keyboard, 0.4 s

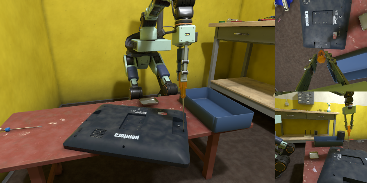R 173 181 643, 1 99 -16, -6 16 99, 32. Camera 443, 0 36 93, 100 1 0

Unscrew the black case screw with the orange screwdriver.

> d4 r2 s7 k1 q48 j8 x32
